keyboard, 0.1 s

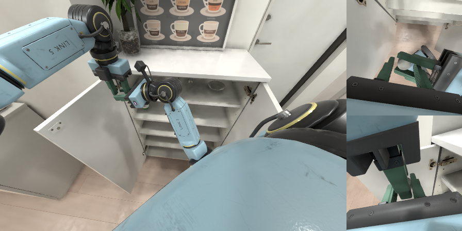R -202 270 362, -92 29 27, 28 -3 96, 29. L -197 261 361, 0 100 3, 96 1 -27, 46. Camera 1368, 0 73 68, 100 0 0

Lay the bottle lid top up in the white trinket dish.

R> d1 f2 x4 L> a1 r11 s1 i1 z5
